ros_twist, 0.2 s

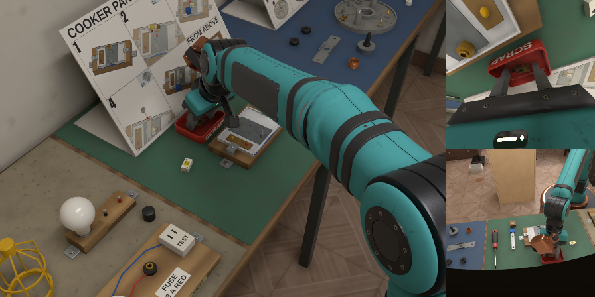R 579 -663 21, 32 -22 -92, 58 82 0, 47. Camera 335 143 788, 16 -68 -72, -97 -23 0

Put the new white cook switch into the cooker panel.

twist: {linear: {x: 0.000, y: 0.005, z: 0.095}, angular: {x: 0.20, y: -0.04, z: -0.49}}
gripper: {position: 0.047}
